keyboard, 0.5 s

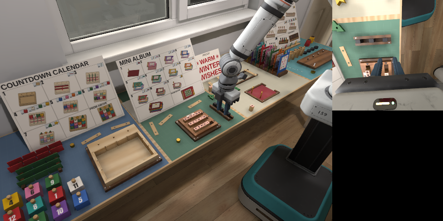R 233 594 690, 3 100 2, 58 0 -82, 30. Base. Camera 1416, -2 65 76, 100 3 0

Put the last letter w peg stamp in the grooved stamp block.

> d129 f11 w64 i4 q3 l5
